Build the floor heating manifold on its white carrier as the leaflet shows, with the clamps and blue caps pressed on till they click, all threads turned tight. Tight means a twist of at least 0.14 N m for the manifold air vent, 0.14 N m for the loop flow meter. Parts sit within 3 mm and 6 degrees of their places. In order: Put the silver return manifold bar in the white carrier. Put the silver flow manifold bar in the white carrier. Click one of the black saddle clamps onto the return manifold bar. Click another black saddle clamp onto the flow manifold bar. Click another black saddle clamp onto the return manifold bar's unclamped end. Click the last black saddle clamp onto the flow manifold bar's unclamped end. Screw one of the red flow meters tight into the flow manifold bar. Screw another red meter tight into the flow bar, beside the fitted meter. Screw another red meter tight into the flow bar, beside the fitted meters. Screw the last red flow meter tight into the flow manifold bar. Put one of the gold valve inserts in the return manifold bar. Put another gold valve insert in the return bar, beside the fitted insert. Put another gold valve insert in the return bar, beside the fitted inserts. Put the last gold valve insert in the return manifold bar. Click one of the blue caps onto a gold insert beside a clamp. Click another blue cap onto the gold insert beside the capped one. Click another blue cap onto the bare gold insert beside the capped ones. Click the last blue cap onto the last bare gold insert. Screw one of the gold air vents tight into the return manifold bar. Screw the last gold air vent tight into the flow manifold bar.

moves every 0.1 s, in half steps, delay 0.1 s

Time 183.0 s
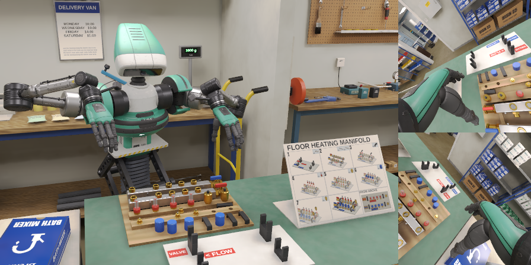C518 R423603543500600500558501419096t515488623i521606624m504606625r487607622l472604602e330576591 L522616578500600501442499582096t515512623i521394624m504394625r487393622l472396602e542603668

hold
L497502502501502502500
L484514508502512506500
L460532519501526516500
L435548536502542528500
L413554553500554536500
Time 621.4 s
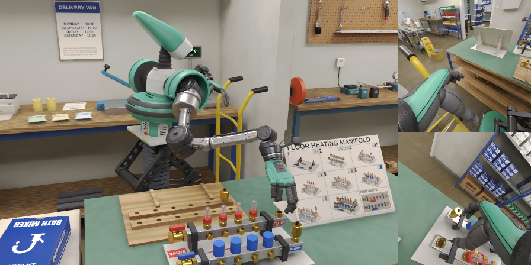C518 R562640514500600498543498410059t515510625i524584625m507584625r490540566l479539560e477615574 L521614729487584448404503529096t515512623i521394624m504394625r487393622l472396602e439618794

R435514608503414501500
R435514608503412501500
R435514608503412501500
R435516608503412501500e435526565
R435518608504412499500e451528564
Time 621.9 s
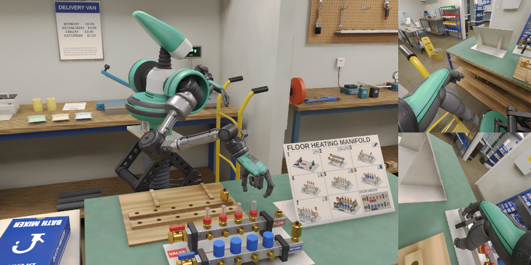C518 R546643540500600497591499458060t515509625i524584625m507584625r490540566l479539560e456621587 L521614729487584448404503529096t515512623i521394624m504394625r487393622l472396602e439617794

R437520607504412499500e456516556
R437522607503412501500
R441522599503420501500
R448524585504430502500e488518539
R461524564504446502500e499524532
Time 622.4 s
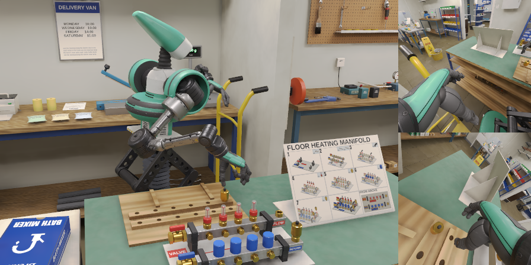C518 R529649568501600498593500536060t515509625i524584625m507584625r490540566l479539560e443626604 L521614729487584448404503529096t515512623i521394624m504394625r487393622l472396602e439617794

R477524544503464501500
R487518523503480501500
R495508511503490501500
R497504502
hold
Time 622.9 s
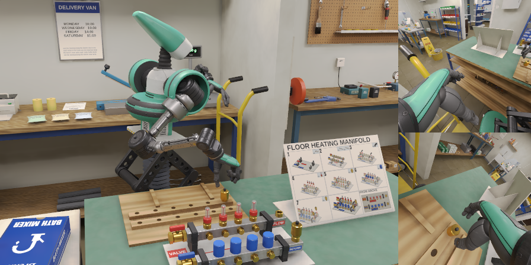C518 R525653574501600499585500553060t515509625i524584625m507584625r490540566l479539560e443628607 L521614729487584448404503529096t515512623i521394624m504394625r487393622l472396602e439618794

hold
hold
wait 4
R498516497t500504500i500495500m500495500
R497530495
R498538497i500495500m500495500
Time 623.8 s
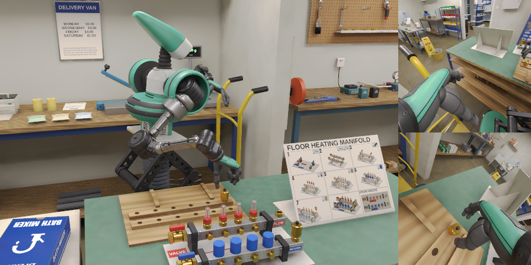C518 R525656574500600499585500552054t515512625i524581625m506580625r490540566l479539560e443628608 L521614729487584448404503529096t515512623i521394624m504394625r487393622l472396602e439618794

R499538498t500504500i500495500m500495500
R499534498t500504500i500495500m500495500
R500526500t500504500i500495500m500495500e496494501
R500514500t500504500i500495500m500495500
R500506500t500505500i500495500m500495500
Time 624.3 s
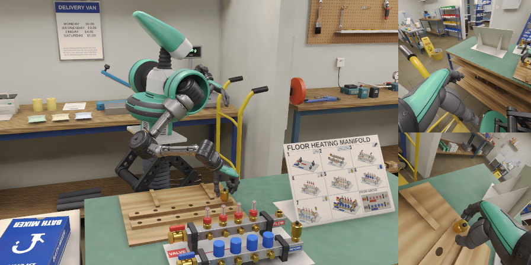C518 R525664574500600499585500553041t515517625i524573625m506573625r490540566l479539560e442629609 L521614729487584448404503529096t515512623i521394624m504394625r487393622l472396602e439617794

Rt500505500i500495500m500495500
Rt500505500i500495500m500495500
Rt500505500i500495500m500495500
Rt500506500i500495500m500495500
Rt500506500i500500499m500495500
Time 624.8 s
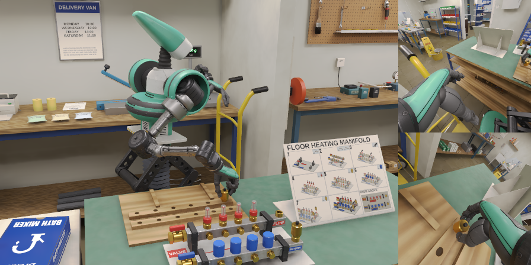C518 R525664574501600499585500553028t515524625i524567626m506566625r490540566l479539560e442629610 L522614729487584448404503529096t515512623i521394624m504394625r487393622l472396602e439618794

Rt500504499i500498499m500499499
Rt501509498i499495499m500497499r500500499l500500499
Rt501511497i499493499m500495498r500500497l500500497
Rl501500497
Rt501511498i499493499m499494498r500500497e496492493
Rr500500497l501501497
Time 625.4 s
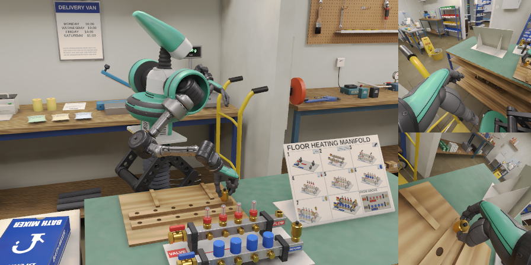C518 R525664573500600499585500552026t515525625i524566626m506565625r490540563l479539557e442628609 L522614729487584448404503529096t515512623i521394624m504394625r487393622l472396602e439618794

Rt501511497
Ri499493498m500495498r500500497l500500498
Rr500501497l500500498
hold
R500496500r500501498l500501498e496490493
R500480500e488478486
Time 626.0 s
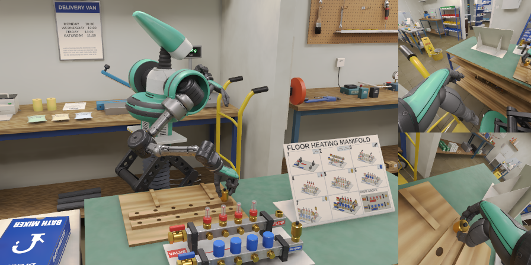C518 R525664574501600499585500552025t515525624i524566626m506564625r490541558l479540553e441627608 L522614729487584448404503529096t515512623i521394624m504394625r487393622l472396602e439618794

R501462497498498501500e490474478
R511444483500496500500t500512498r499501499l500501499
R526436466500494500500e532492447
R545436441500492500500t501514497i499493498m500495498l500501499e557492424
R562442423500490500500t501516496i499492498m500494498r500501499
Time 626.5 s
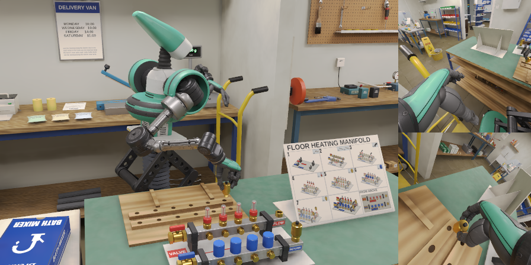C518 R528652569500600499583500555025t515525625i524566626m506564625r490542557l478542551e446623597 L521614729487584448404503529096t515512623i521394624m504394625r487393622l472396602e439617794

R570450410500488500500
R574456405500486500500
R574464405500486500500t502516496
R576470404498486501500m500493497
R574476402497486499500
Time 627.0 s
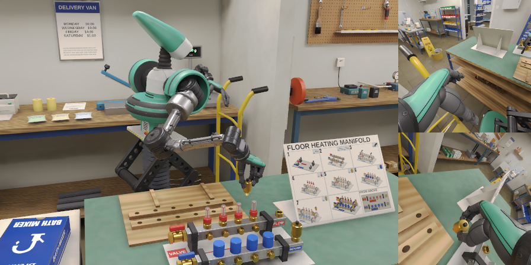C518 R547641545500600500576500565025t515525625i524566626m506564625r490543556l478542551e471612574 L521614729487584448404503529096t515512623i521394624m504394625r487393622l472396602e439618794

R573482404497488499500
R565490414497488499500
R554498430497490499500
R536508452496494501500
R519512471496496501500
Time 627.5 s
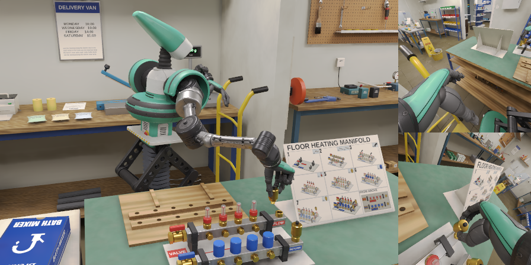C518 R564638524500600501569499572025t515525625i524566626m506564625r490543556l478542551e500598567 L522614729487584448404503529096t515512623i521394624m504394625r487393622l472396602e439618794

R506510484
R503504493
hold
hold
hold
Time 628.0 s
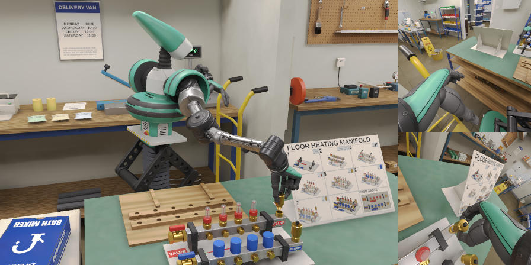C518 R566640521500600499568501573025t515525625i524566626m506564625r490543556l478542551e504596567 L521614729487584448404503529096t515512623i521394624m504394625r487393622l472396602e439618794

R503508498502500503500t503521494i498488497m500491497
R505516497506500506500t503522493i498488496m500491496
R504520499
R500520500501502502500t502522493
R497512499500508500500
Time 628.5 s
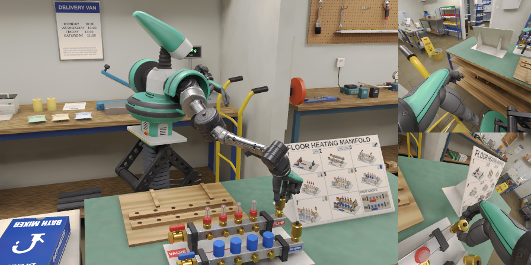C518 R567644521497600502568500573024t515526624i524566625m507564625r490543556l478542551e509594568 L522614729487584448404503529096t515512623i521394624m504394625r487393622l472396602e439618794

R497504499500518500500
R499500498500538500500
R499500498500560500500e418560504
R498500497500584500500
R496500498499602498500
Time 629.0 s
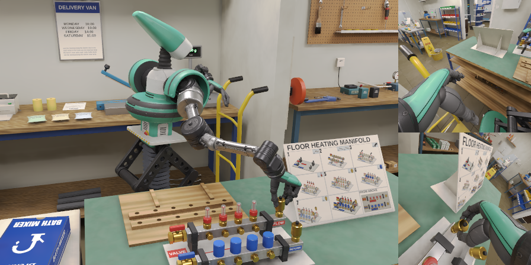C518 R566644520498600503592501539024t515526624i524566625m507564625r490543556l478542551e493606569 L521614729487584448404503529096t515512623i521394624m504394625r487393622l472396602e439618794

R496500501499612498500
R496500501499614498500
R497500502500614500500
R499500503498612501500
R499500503498612501500
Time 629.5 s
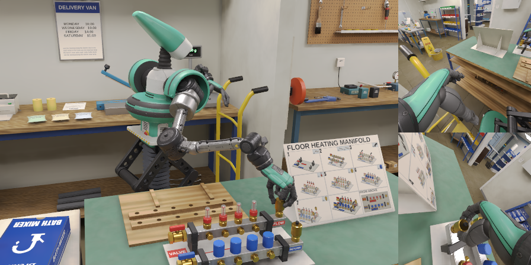C518 R566644521501600502587500451024t514526624i524566625m507564625r490543556l478542551e475615574 L521614729487584448404503529096t515512623i521394624m504394625r487393622l472396602e439618794

R499500503498614501500t504522494i498487497m499490497
R501500502498614501500
R501500502499614503500
R501500502502614503500
R503500501502610503500e600488491
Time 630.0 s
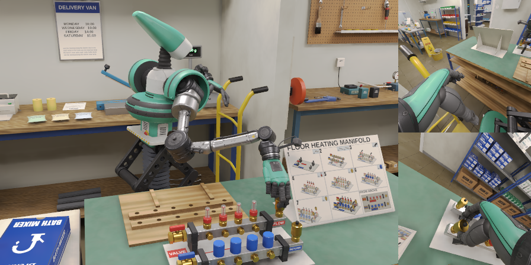C518 R565644521503600499495499400024t514526624i524565626m506564625r490543556l478542551e487618575 L521614729487584448404503529096t515512623i521394624m504394625r487393622l472396602e439618794

R503500501501590504500
R503500501501562504500
R502500499502532503500t506523493
R500500500501512502500
hold
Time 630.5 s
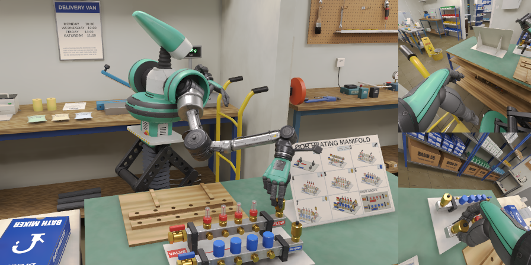C518 R565644521501600498449499414024t513525625i524565626m506564625r490543556l478542551e500616574 L521614729487584448404503529096t515512623i521394624m504394625r487393622l472396602e439617794

hold
R503500498502498503500t504518495i498491497m500493497
R505502497502492503500t501506499i499497499m500498499
R505502497502474503500t500499500i500501500m500501500
R505502497503450501500t500499500m500501500e458500494
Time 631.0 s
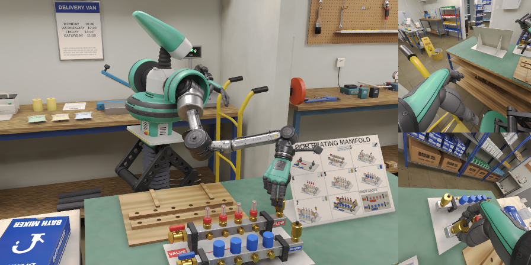C518 R566644521500600498456499410026t513524625i524566626m506565625r490543556l478542551e499616574 L521614730487584448404503529096t515512623i521394624m504394625r487393622l472396602e439617794

R503502498503420501500t501499500i500502500m500502500
R500502500501398502500t501498500i500503500m500502500
R499500503500388500500t500495500i500507500m500506500r500499501l500499501e411504507
R497498502500386500500t500493500i500508500m500509500r500497503l500500503
R497498502500386500500t501496500m500507500r500498506l500499504
